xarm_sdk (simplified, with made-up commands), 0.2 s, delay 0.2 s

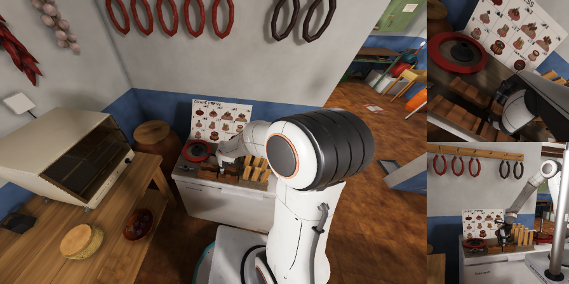R 512 214 899, -14 0 -99, 99 -2 -14, 36, tips 22 38 177, 34 95 178, 9 96 178, -14 57 94, -30 55 85. Base. Head 12 46. Camera 20 174 1636, 68 14 -72, 20 -98 0
arm.set_servo_cartesian([511.8, 214.0, 898.6, -171.9, 0.2, 88.7])
arm.set_gripper_position(227)
arm.move_thumb(21.6, 37.8, 176.5)
arm.move_index(33.5, 95.3, 178.0)
arm.move_middle(8.9, 95.5, 177.9)
arm.move_ring(-13.9, 56.8, 93.6)
arm.move_little(-30.2, 55.3, 84.8)
base.move(0.0, 0.0, 0.0)
head.move(11.7, 46.2)

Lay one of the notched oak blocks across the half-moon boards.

arm.set_servo_cartesian([511.8, 214.0, 898.7, -171.9, 0.2, 88.7])
arm.set_gripper_position(139)
arm.move_thumb(21.8, 45.0, 176.5)
arm.move_index(33.5, 86.8, 178.0)
arm.move_middle(8.9, 87.2, 177.9)
arm.move_ring(-13.9, 56.9, 94.0)
arm.move_little(-29.3, 55.3, 84.5)
